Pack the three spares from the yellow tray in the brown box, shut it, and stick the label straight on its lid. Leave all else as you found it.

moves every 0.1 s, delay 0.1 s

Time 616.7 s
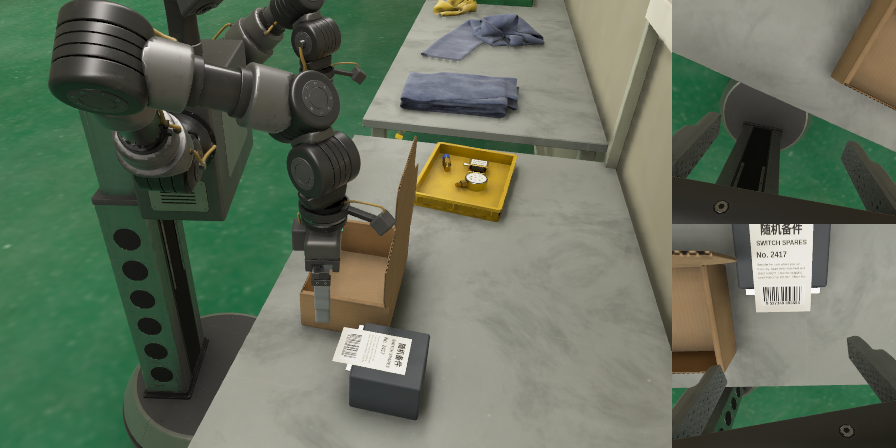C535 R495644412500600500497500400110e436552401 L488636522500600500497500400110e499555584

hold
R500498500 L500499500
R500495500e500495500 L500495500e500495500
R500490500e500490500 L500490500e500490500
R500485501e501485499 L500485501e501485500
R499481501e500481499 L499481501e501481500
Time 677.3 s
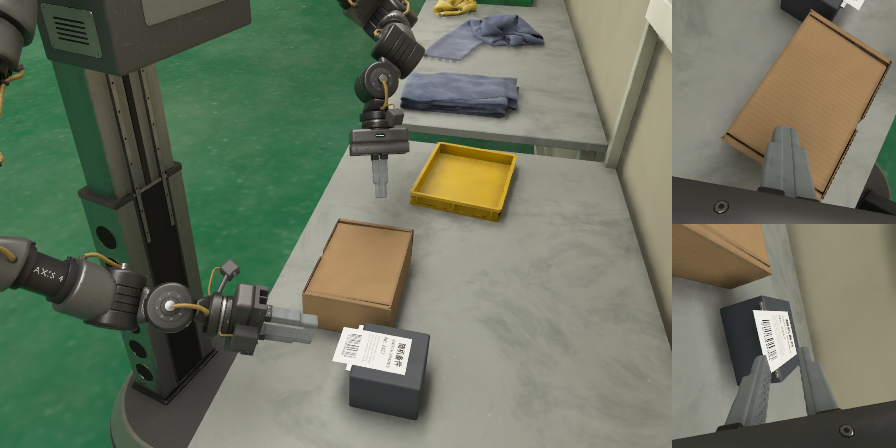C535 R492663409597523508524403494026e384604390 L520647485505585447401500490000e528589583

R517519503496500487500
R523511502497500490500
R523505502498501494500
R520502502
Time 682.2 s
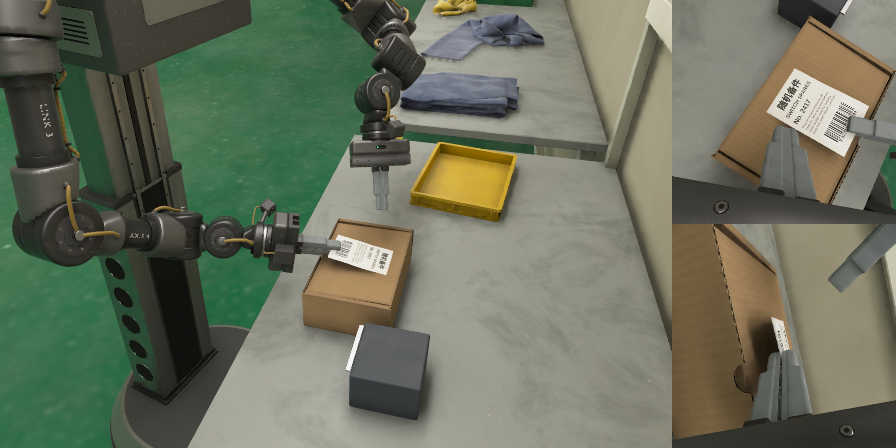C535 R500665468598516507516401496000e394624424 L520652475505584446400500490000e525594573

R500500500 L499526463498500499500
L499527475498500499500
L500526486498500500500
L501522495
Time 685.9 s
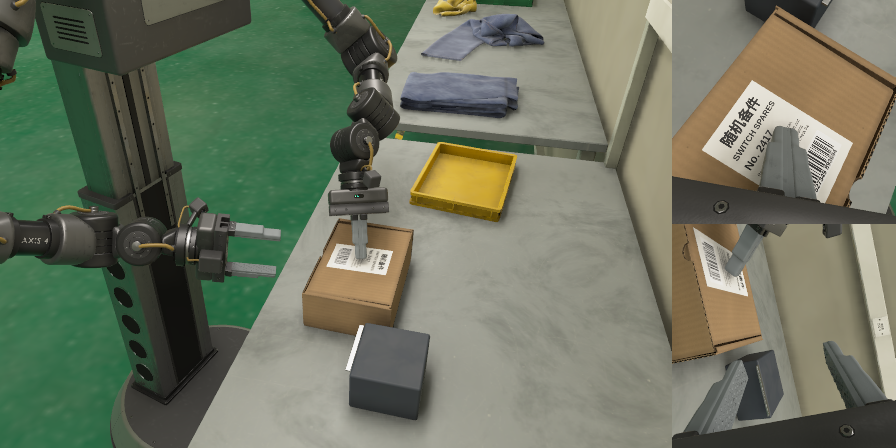C535 R475646438598516506517401496070e371605394 L510668464506582443400501490000e516604568

L482492505
L475496507
L478504506
L488508503
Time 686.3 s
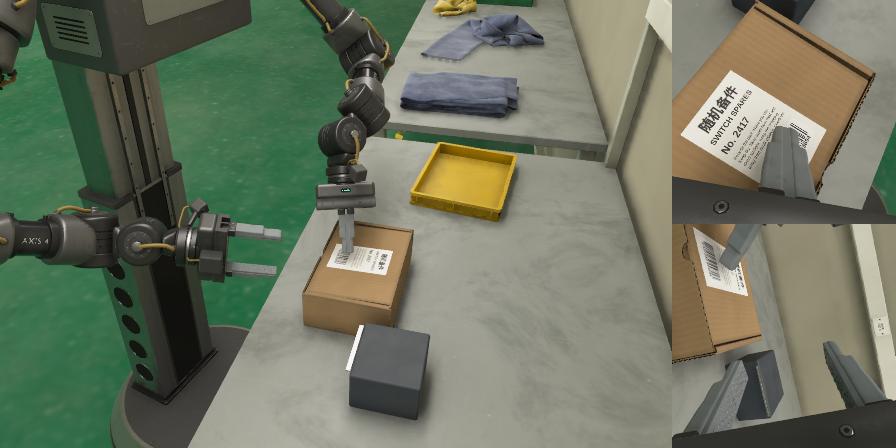C535 R475646438598516506516401496070e371605394 L502666466506582443400501490000e514606569

L496510501
L500507500
hold
hold
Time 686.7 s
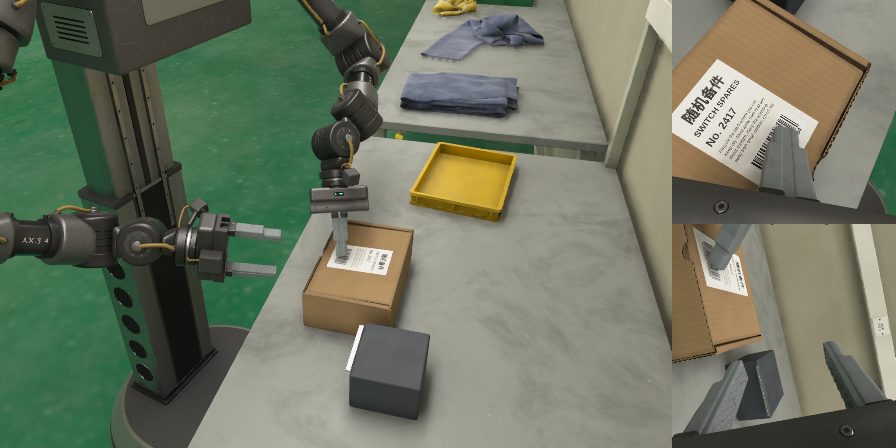C535 R475646438598516506517401496070e371605394 L501668466506582442400501490000e512607570

hold
hold
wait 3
L501489502
L503475506502500501514e514489499
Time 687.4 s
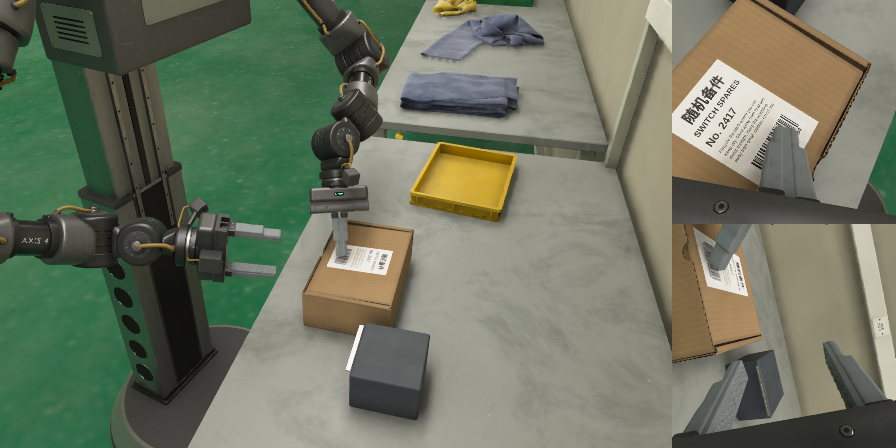C535 R475646438598516506517401496070e371605394 L501668466506582443400501490000e512607570

L509463516e521481507
L515463528502500500540
L520465537
L521466540502500500539
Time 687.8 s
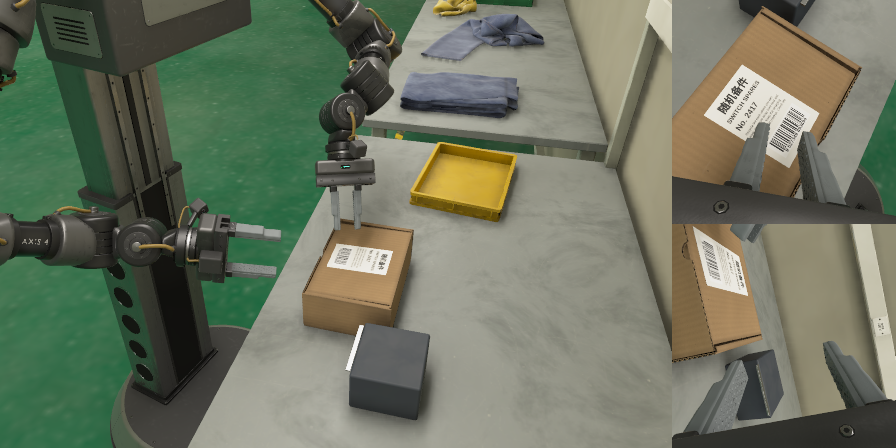C535 R475646438598516506517401496070e371605394 L505655474506583444400500490034e519601573

L521468540
L521469539502501501516
L519474536502501501500
L517476531502500500500
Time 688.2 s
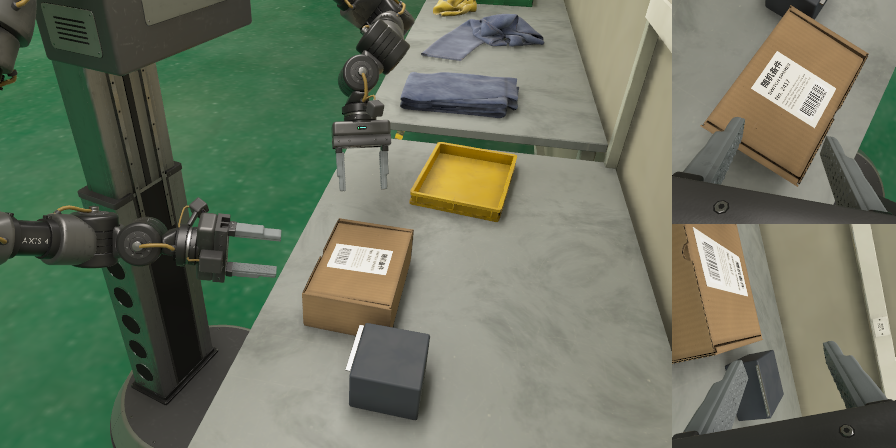C535 R475646438598516506517401496070e371605394 L513641491505584446400500491070e527588588

L513481524
L509486518501500500500
L505493510
L502497503
